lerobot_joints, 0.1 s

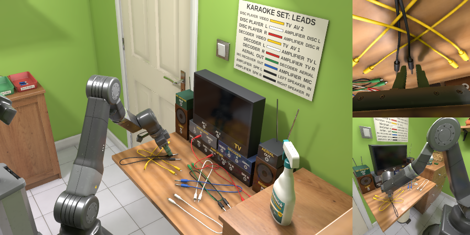R joints -22 45 88 -36 39 84, 647 94 832, 36 -25 -90, 58 82 0, 21. Torso joints 365. Base. Camera -393 -850 1822, 66 57 -49, 65 -76 -1
{"j1.pos": -22.2, "j2.pos": 44.9, "j3.pos": 87.6, "j4.pos": -36.2, "j5.pos": 38.8, "j6.pos": 84.1, "grip.pos": 19, "t1.pos": 364.8, "forward.pos": 0.0, "left.pos": 0.0, "turn_left.pos": 0.0}

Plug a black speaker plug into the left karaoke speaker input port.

{"j1.pos": -21.9, "j2.pos": 46.3, "j3.pos": 88.2, "j4.pos": -37.8, "j5.pos": 36.9, "j6.pos": 86.0, "grip.pos": 19, "t1.pos": 364.9, "forward.pos": -0.1, "left.pos": 0.0, "turn_left.pos": 0.0}
